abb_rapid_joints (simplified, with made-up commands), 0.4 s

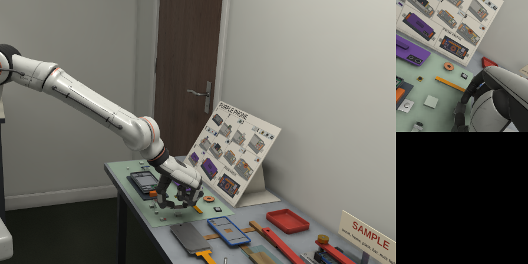R joints 40 18 100 19 35 -46, 606 -351 806, 3 6 -100, 93 -37 0, 12, tips 25 42 155, 25 88 157, 9 64 91, -14 60 82, -31 59 74. Torso joints 308. Base. Camera -102 -1286 1395, 61 75 -28, 79 -61 8
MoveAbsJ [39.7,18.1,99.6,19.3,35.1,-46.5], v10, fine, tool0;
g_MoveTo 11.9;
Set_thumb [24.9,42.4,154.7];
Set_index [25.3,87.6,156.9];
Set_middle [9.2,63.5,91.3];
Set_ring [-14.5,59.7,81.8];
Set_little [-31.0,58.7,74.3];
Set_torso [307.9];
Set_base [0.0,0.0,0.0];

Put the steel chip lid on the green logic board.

MoveAbsJ [38.6,17.0,100.2,18.3,35.6,-45.6], v20, fine, tool0;
g_MoveTo 0.0;
Set_thumb [25.3,46.3,153.4];
Set_index [25.8,83.8,155.5];
Set_middle [9.3,63.6,91.3];
Set_ring [-14.4,59.5,82.1];
Set_little [-30.4,58.7,74.2];
Set_base [-0.1,0.1,0.0];
